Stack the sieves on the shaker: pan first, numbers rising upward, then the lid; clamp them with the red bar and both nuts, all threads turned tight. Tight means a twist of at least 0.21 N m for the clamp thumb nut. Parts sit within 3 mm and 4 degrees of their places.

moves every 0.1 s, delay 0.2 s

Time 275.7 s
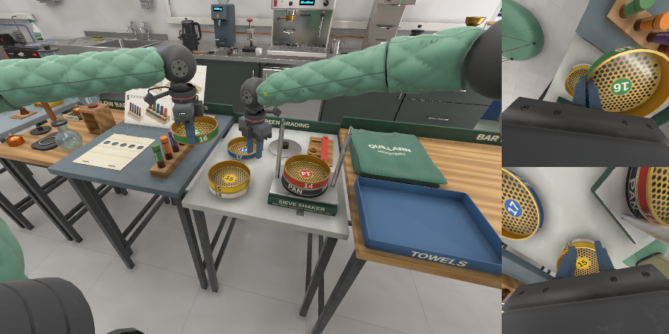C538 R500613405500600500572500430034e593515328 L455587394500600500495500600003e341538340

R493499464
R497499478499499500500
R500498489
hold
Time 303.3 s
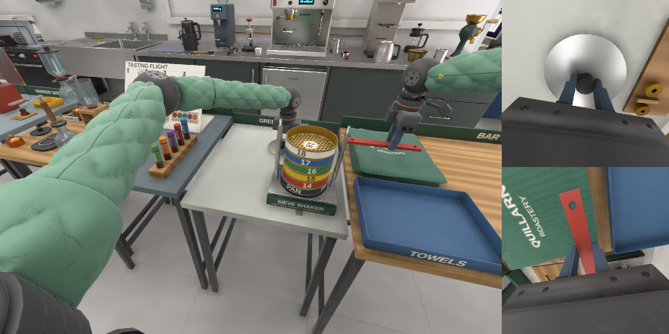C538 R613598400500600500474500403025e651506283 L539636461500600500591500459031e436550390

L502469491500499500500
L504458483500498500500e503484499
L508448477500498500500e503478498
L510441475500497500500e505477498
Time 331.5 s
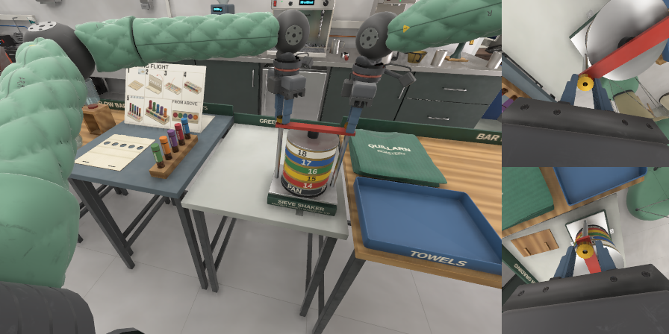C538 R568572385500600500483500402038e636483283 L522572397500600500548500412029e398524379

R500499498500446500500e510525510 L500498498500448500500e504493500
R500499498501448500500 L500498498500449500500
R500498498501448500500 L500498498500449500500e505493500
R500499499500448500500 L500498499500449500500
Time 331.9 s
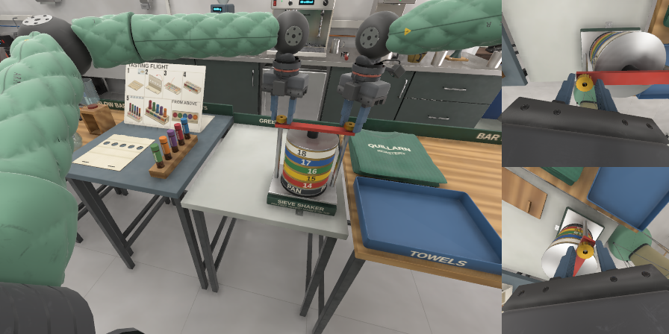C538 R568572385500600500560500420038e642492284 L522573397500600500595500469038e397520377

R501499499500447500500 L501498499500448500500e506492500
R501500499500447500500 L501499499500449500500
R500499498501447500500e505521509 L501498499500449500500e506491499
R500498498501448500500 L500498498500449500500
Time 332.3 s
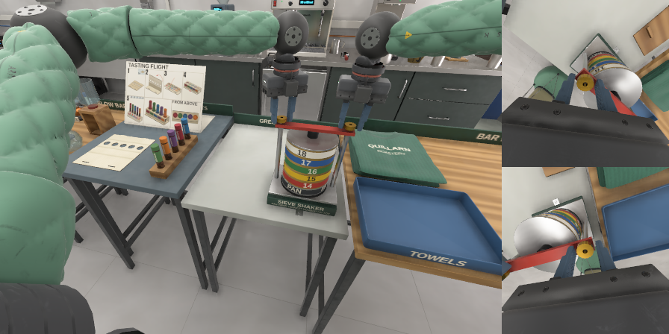C538 R568573385500600500599500487038e647501286 L522573397500600500589500545038e397516376

R500498498500446500500 L500498498500448501500e508492500
R501499498500447500500 L500499498500449501500
R501499499500448500500e502519508 L501498499500449500500e507491499
R501499499500448500500 L501498499501449500500
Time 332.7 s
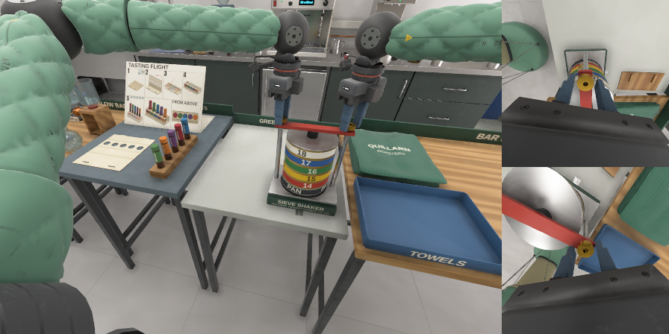C538 R568572385500600500578500563038e649508288 L522573397500600500532500595038e398511375

R499498499501447500500 L500498498501449500500e507490499
R500499498500447500500 L500498498500449500500
R500499498500447500500e500517508 L500498499500448500500e508490499
R501499499500447500500 L500499499500448500500
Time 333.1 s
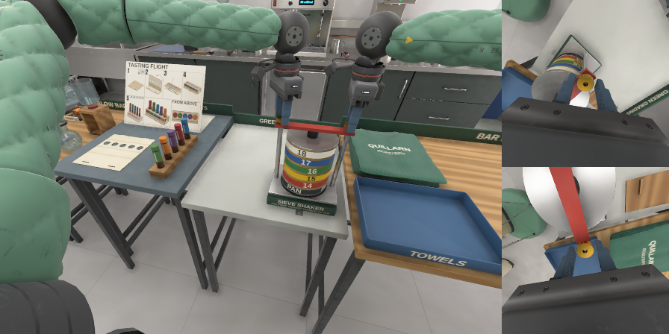C538 R567573385500600500510500600038e651515289 L522573397500600500457500590038e398506373

R501499499500446500500 L501498498500448500500e508489498
R500499499500446500500 L501498498500448500500
R500499498501447500500e499515507 L501498499500448500500e509488498
R500498498501447500500 L500498499501448500500
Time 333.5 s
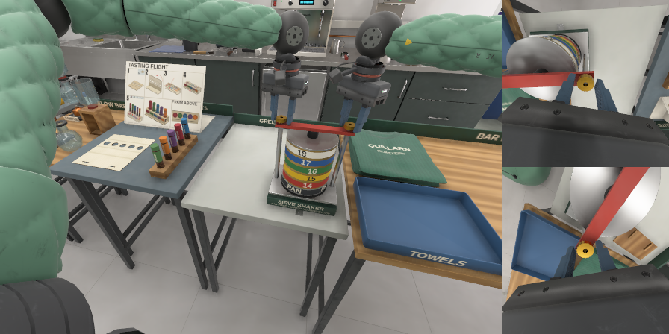C538 R568573385500600500435500576038e652521291 L522573397500600500406500534038e399500370

R500498498500446500500 L500498498501448500500e510487497
R501499499500446500500 L501498498500448500500
R501499499500447500500e498513506 L501498499500449500500e512486497
R501499499500448499500 L500499499500449500500
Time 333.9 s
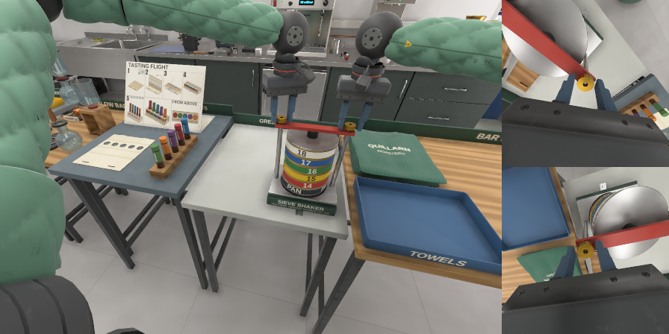C538 R568573385499600500400499496038e653526292 L522573397500600500414500449038e401493368

R500498498501454499482 L500498498500448500500e512484495
R499499498500491500500 L500498498501448500500
R500498498500531500500e497497502 L501497498501455500482e513486496
R501498499500550500500 L501499499500491500500
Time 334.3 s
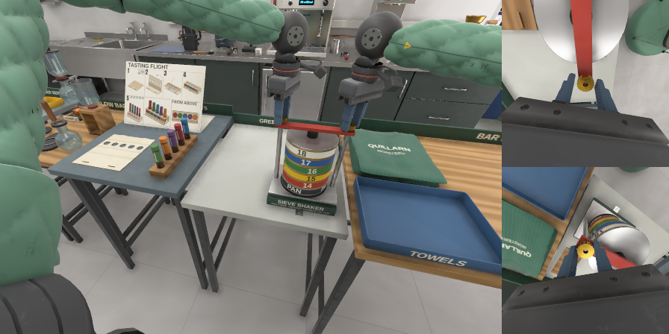C538 R567573385500600500410500455029e653528292 L522573397500600500465500406038e404485363

R501498499500553501500 L500499499500531500500e502515511
R501499499500553500500 L500500499500548500500
R501498499500554500500e497491500 L500499499500552500500e500523514
R501498499500554500500 L500499499500553500500
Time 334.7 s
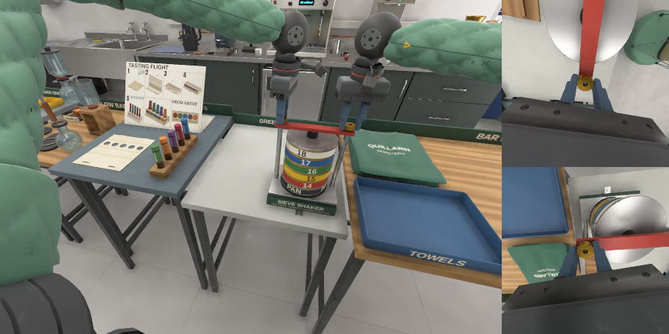C538 R567573385500600500405500530028e653524292 L522573397500600500445500416028e403488365

R501498498500552500500 L500500499500552500500e501521512
R501498498500554500500 L500500499500553500500
R501498498500554500500e495490501 L501500499500553500500e502519511
R501498499500553500500 L501500499500552500500
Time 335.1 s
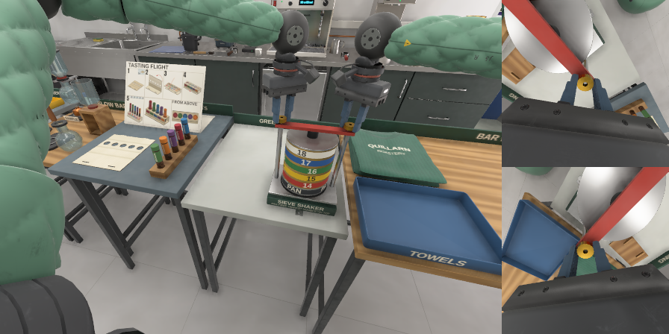C538 R567573385500600500466500594028e652519290 L522572397500600500400500490028e400495368

R501498498500552500500e495490501 L501500499500551500500e503518510
R501498498500553500500 L501500499500552500500
R501498498500552500500e494489501 L501500499500552500500e503517509
R501498498500554500500 L501500499500553500500
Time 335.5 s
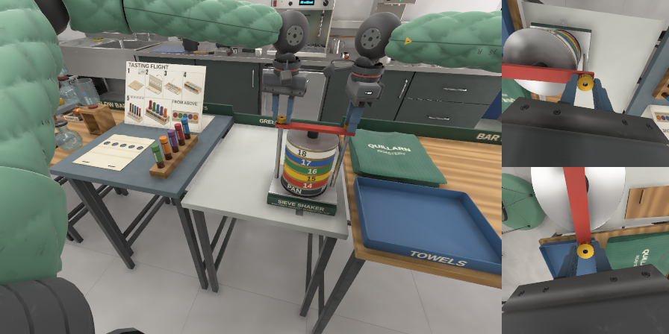C538 R568573385500600500534500594028e651513289 L522572397500600500416500554028e399502371

R501498498500552500500 L501500499500551500500e503515508
R501498498500553500500 L501500499500553500500
R501498498500553500500e492487501 L502500499500552500500e504516508
R501498498500553500500 L502500499500552500500
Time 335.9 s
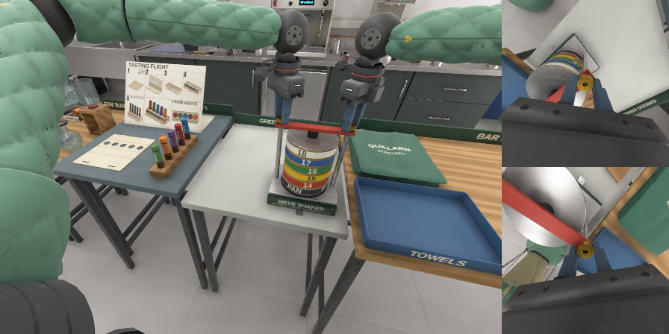C538 R568573385500600500591500541028e649507288 L522572397500600500479500598028e398507373

R501498498500553500500 L502500498500552500500e504516508
R501498498500553500500 L502500498500552500500e504514507
R501498498500550500500 L502500498499549500500
R501498498500530500500 L502500498499531500500
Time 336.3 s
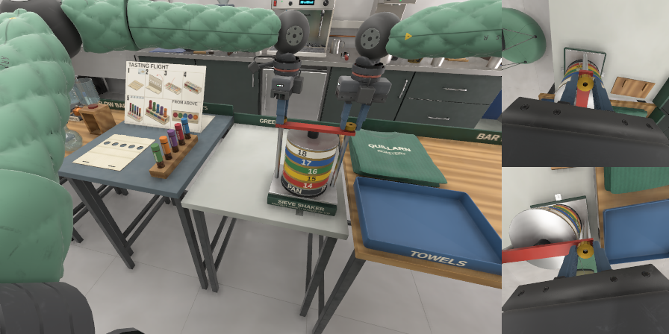C538 R568573385500600500593500462028e646499286 L522573397500600500554500584028e398512375

R501498498500511500500
hold
hold
R501498498500522500500e492494504 L501500498500522500500e504505503
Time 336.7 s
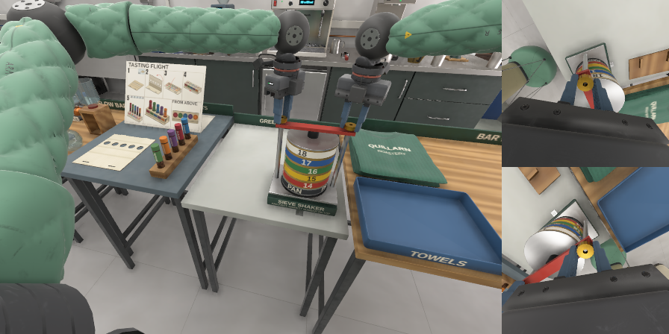C538 R568573385500600500579500439028e645496285 L522572397500600500574500567028e398515376

R501498498500545500500 L501500498500544500500
R500498498500553500500 L501500498500552500500e504513506
R501498498500553500500 L501500498499552500500
R501498498500552500500e484483502 L501500498500551500500e505513506
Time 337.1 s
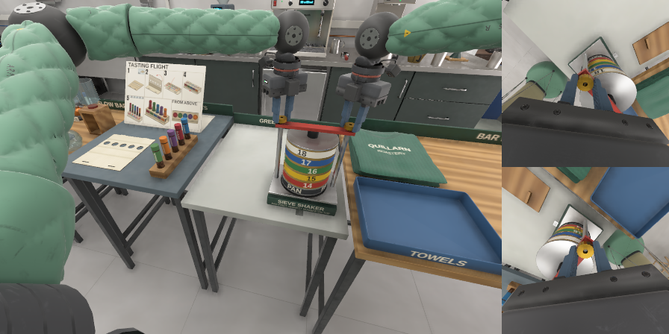C538 R568573385500600500528500404028e641490284 L522573397500600500599500513028e398517376

R501498498500553500500 L501500497500552500500
R501498498500552500500 L501500497500552500500e506513506
R501498498500547500510 L501500498500554500500
R501498498500508500509 L501500498500552500500e505511505
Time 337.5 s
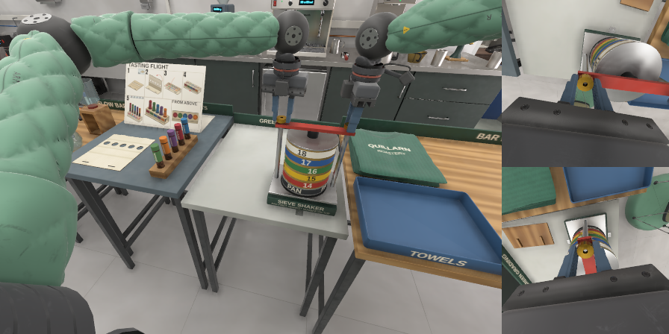C538 R568573385500600500459500409028e635480282 L522573397500600500585500447028e398521378

R501498498500470499500 L501500498500545500510
R501498498500452500500 L501500498500508500500
R500499499500448500500e512527511 L500500498500470500500e504498501
R500499499500447500500 L500500498500452500500
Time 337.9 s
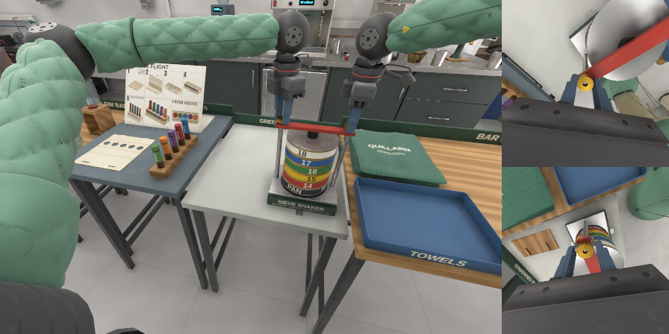C538 R568573385500600500482500402037e637484283 L523573397500600500549500413028e398524379

R500498499500448500500 L500498498500449500500e505493500
R501499499501448500500 L500497498500449500500
R500499498501449500500 L500498499500449500500e505493500
R500500498500448500500 L500499499500448500500
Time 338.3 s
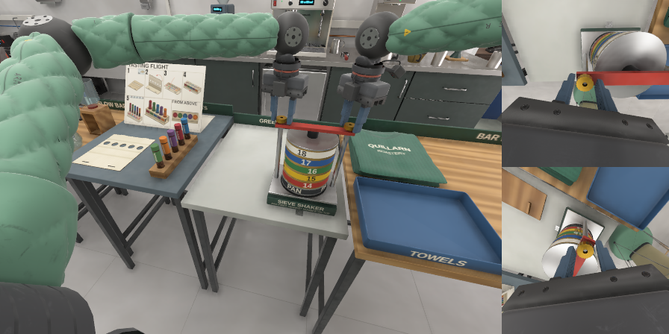C538 R568573385500600500566500425037e643493285 L522573397500600500598500479038e397520377

R501499499500449500500e505522509 L501498499500450500500e506493500
R501499499500448500500 L501498498500449500500
R500498498501449500500 L501498498500449500500e506492500
R500499498500448500500 L500498498500448500500
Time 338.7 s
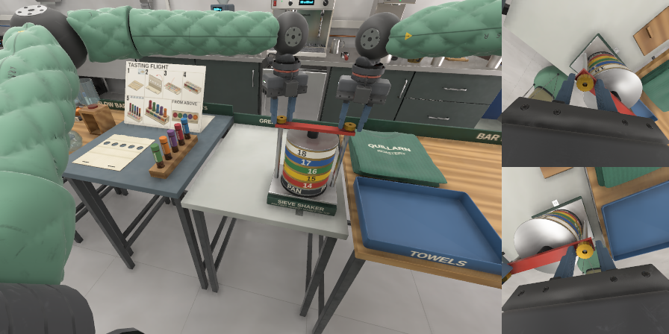C538 R568573385500600500600500492037e646501286 L522573397500600500585500553038e397516376

R500499499500448500500 L500498498500448501500e507492500
R500499499500449500500e502519508 L500499499500449501500
R501498499501448500500 L501499499500448500500
R501499498500448500500 L501498499501449500500e506491499
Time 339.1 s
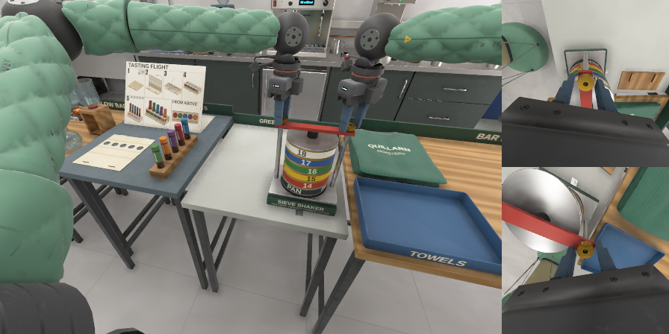C538 R567573385500600500582500557037e649508288 L522573397500600500532500595038e398511375

R500499498500449500500 L500498499500449500500
R500498498500449500500e501517507 L500497498500449500500e507490499
R500499499500448500500 L500498498500448500500
R500498499500447500500 L501498498500448500500e508489499
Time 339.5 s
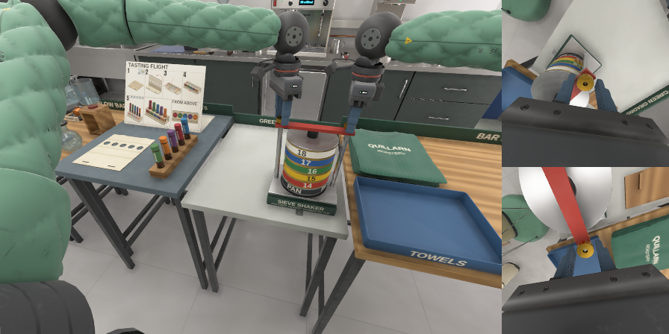C538 R567573385500600500518500598037e651514289 L522573397500600500457500590038e398506373

R501499498500448500500 L501499499500449500500
R501498498501448500500e500515506 L501498499500448500500e509488498
R501500499500448500500 L500499498500449500500
R500498499500447500500 L500498498501448500500e509487497
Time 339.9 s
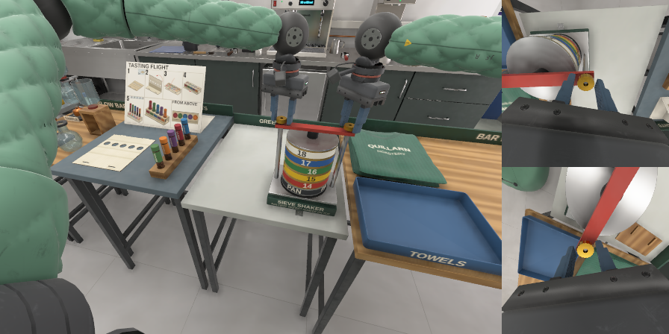C538 R568573385500600500443500582037e652520290 L522573397500600500406500533038e399501371

R500499498500447500500 L500498499500448500500
R500499498500448500500e499513506 L501498499500449500500e511487497
R500499499500448500500 L501499498500448500500
R500498499501449500500 L501498498500449500500e512486496
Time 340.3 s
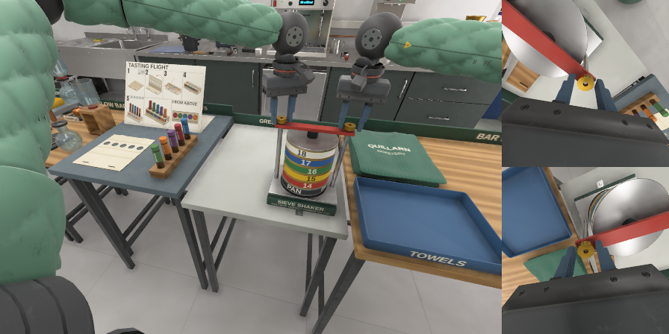C538 R568573385500600500401500516037e653525291 L522573397500600500410500457038e401494368

R501499498501455500482 L500498498500448500500
R501499498500492500500 L500497499501449500500e514484495
R500498499500531500500e496495503 L500498499500457500482
R501498499500549500500 L500498499500492500500
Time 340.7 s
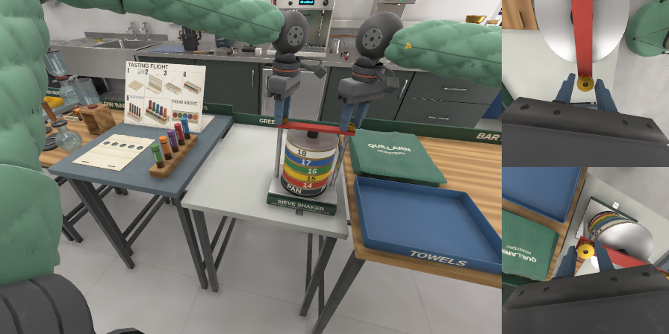C538 R567573385500600500406500467029e653528292 L522573397500600500466500406038e403486364

R501498499500553500500 L500499498500530500500
R501498499500552500500e496492501 L500500499500547500500e501520513
R501498499500553500500 L500500499500552500500
R501498499500553500500 L501500499500553500500e501521513
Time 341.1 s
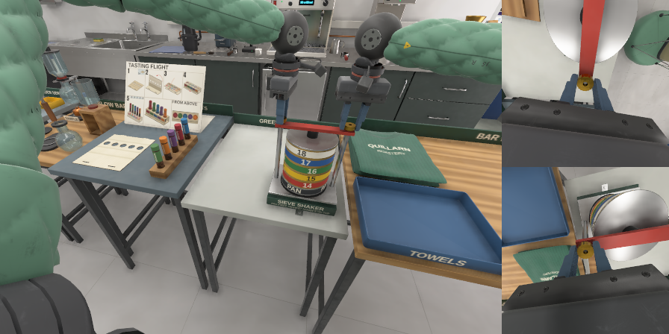C538 R567573385500600500412500548028e653524291 L522573397500600500437500422029e402488365

R502498499500554500500 L501500499500553500500
R502498499500553500500e496491501 L501500499500552500500e502520512
R502498499500552500500 L501500499500552500500
R502498499500553500500e495490501 L501500499500552500500e502519510
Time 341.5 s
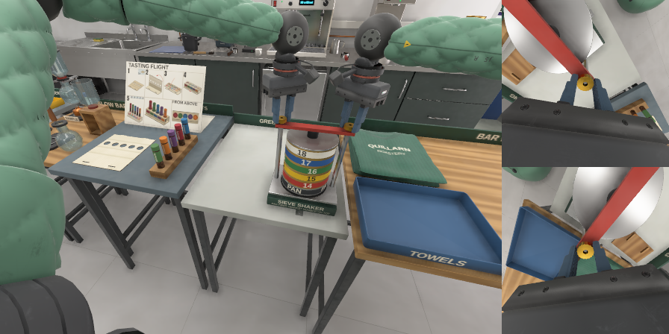C538 R567573385500600500472500596028e652519290 L522573397500600500401500489029e401496369

R502498499500554500500 L501500499500553500500
R502498498500552500500e494489501 L501500499500552500500e503517509
R502498498500553500500 L501500499500553500500
R502498498500553500500 L501500499500552500500e503517509
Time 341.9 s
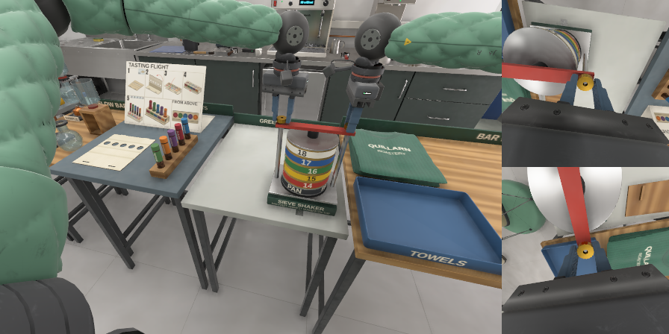C538 R567573385500600501549500587028e651513289 L522573397500600500422500563029e399502371

R502498498500552500500 L501500499500551500500
R501498498500553500500e492487502 L501500499500552500500e503516508
R501498498500553500500 L501500499500553500500
R501498498500553501500e492487501 L501500499500552500500e504515507
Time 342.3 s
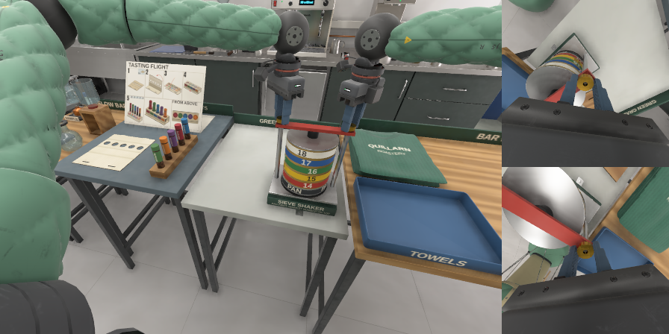C538 R567573385500600501593500536028e649506288 L522573397500600500479500598029e398508373

R501498497500553501500 L502500498500552500500
R501498497500552500500 L502500498500552500500e504514507
R501498497500553500500 L502500498500553500500
R500498498500552501500e488486503 L501500498500551500500e504514506
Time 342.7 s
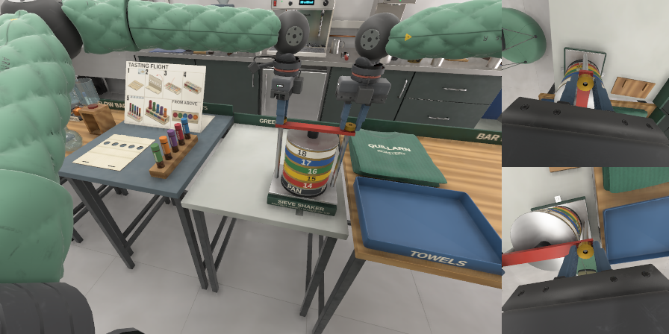C538 R568573385500600501591500459028e646499286 L522573397500600500554500584029e398513375

R500498498500552501500 L501500498499551500500
R500498498500551500500 L501500498499552500500e505513506
R500498498500552500500 L501500498499553500500
R500498498500552500500e485484503 L501500498500552500500e505512506
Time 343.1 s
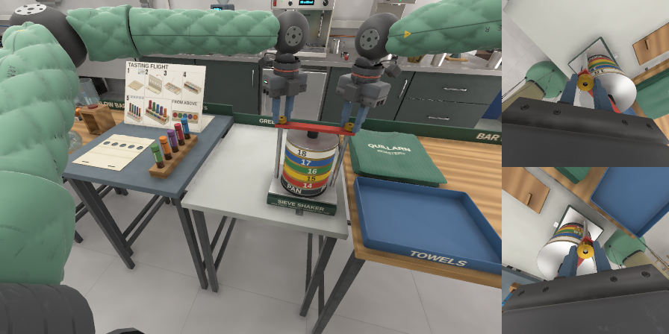C538 R568573385500600500526500403028e641491284 L522573397500600500599500512029e397517377

R500498498500548501500 L501500498500548500500
R500498498500530500500 L501500498500530500500
R500498498500510500500 L501500498500511500500
hold
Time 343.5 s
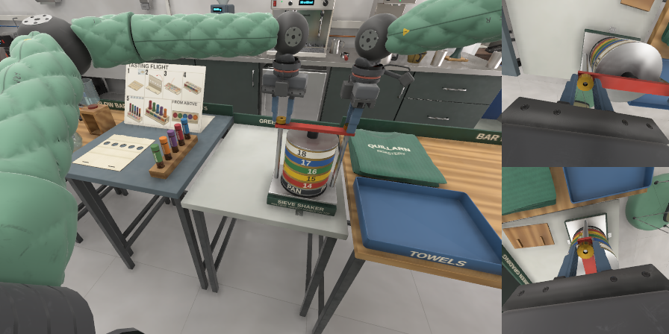C538 R568573385500600500470500405028e637483283 L522573397500600500591500459029e397521378

hold
R500498499500521500500 L501500498500522500500e505504503
R500498499500536500510 L501500498500543500500
R500498499500507500500e495501506 L501500498500551500500e505512505
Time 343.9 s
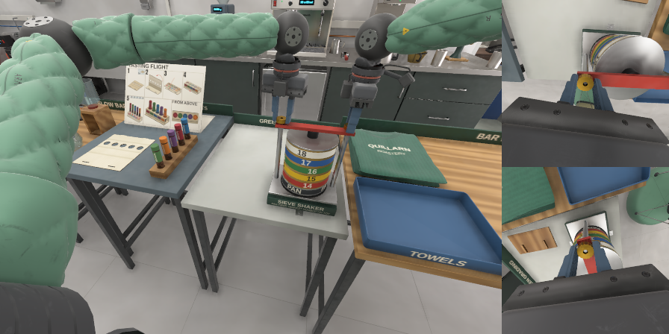C538 R568573385500600500458500409028e635482283 L522573397500600500584500446029e397521378

R500498499500468500500 L501500498500544500510
R501498499500450500500 L501500498500509500500
R502499498500447500500 L501500498500470500500e504498501
R501499498500446500500 L500498498500452500500
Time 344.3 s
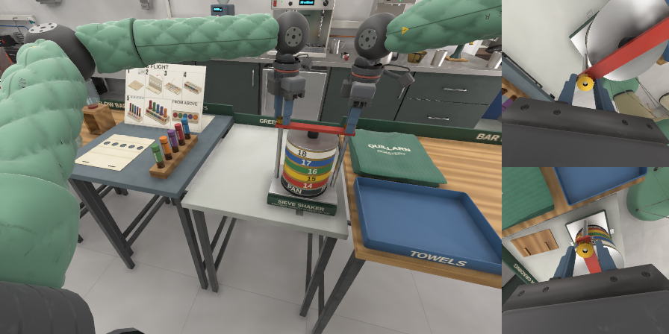C538 R568573385500600500483500402038e638485283 L522573397500600500548500412039e398524379

R500499498500448500500e510525510 L500497498500450500500e504494500
R499499499500447500500 L500498499500448500500
R500498499501448500500 L500498499500449500500e506493500
R501499499500447500500 L500499499500448500500
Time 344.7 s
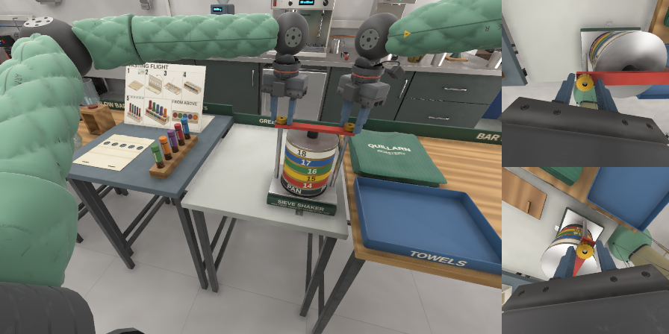C538 R567573385500600500559500419038e643494285 L522573397500600500595500469039e397521378

R501499498500447500500e506523509 L501498498500449500500e506492500
R500499498500447500500 L501498498500449500500
R500498498500447500500 L501498498500448501500e507491500
R500499499500447500500 L501498498500449500500
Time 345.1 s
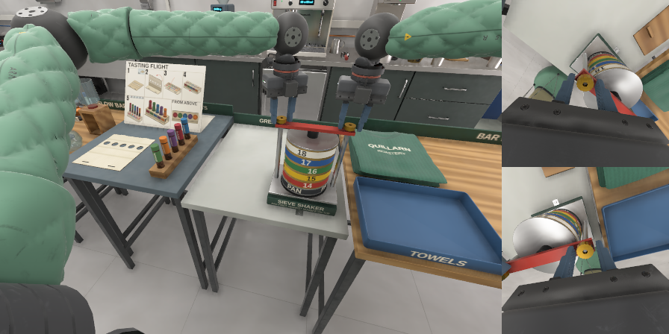C538 R568573385500600500599500487038e647502287 L522573397500600500589500545039e397516376

R501499499500447500500e504520508 L501498499501449500500e505492499
R501500499500447500500 L500499499500448500500
R500498498500447500500 L500498498500449500500e507492500
R500499498500448501500 L500498499500449500500
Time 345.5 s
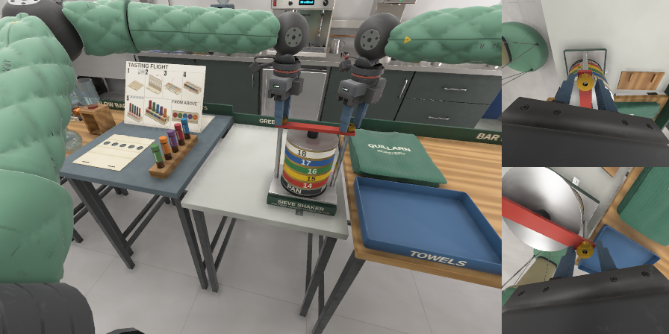C538 R568573385500600500578500563038e649509288 L522573397500600500531500595039e398512375

R501499498500447500500e502518507 L500498499500448500500e508490499
R501499499500447500500 L500499499500448500500
R500498499500447500500 L501498498500449500500e507489498
R500499499500448500500e500516507 L500499498500449500500
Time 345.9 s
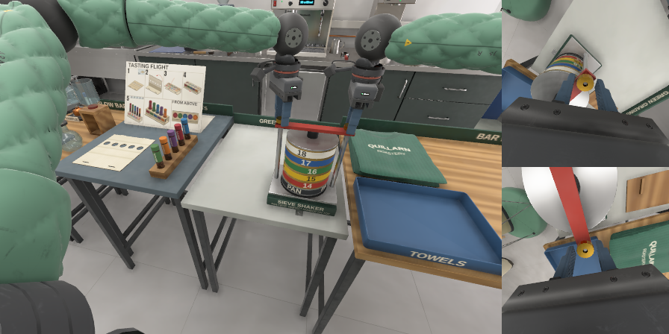C538 R568573385500600500509500600038e651516289 L522573397500600500456500590039e398507373

R500498498501448500500 L501497499500450500500
R500499498500447500500 L501498498500449500500e509491499
R500499499500447500500e499516507 L500499498500449500500
R500499499500447500500 L500498499500449500500
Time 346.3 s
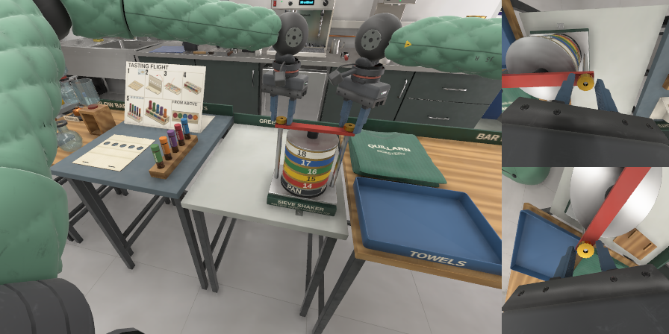C538 R568573385500600500435500576038e652521291 L522573397500600500406500533039e399501371

R501498498500447500500 L500498499500449500500e510488498
R501499498500447500500 L501499498500448500500
R500499499500448500500e498512506 L501497498500449500500e512486497
R500499499500448500500 L501498499500449500500
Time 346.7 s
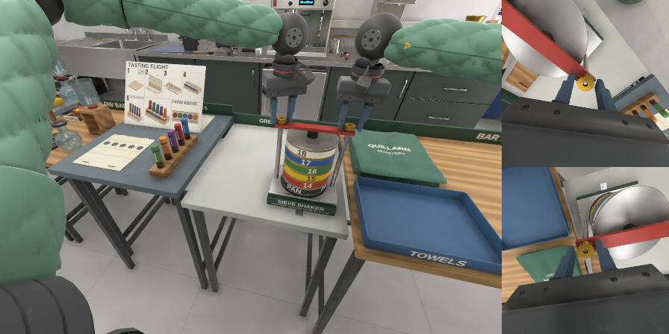C538 R568573385500600500400500497038e653527292 L522573397500600500414500449039e401494368

R500498498501454500481 L500498499501448500500e513485496
R500499498501493500500 L500499498500449500500
R501498499500529500500 L501498498500456500481e513487497
R501498499500529500500 L500498499500492500500
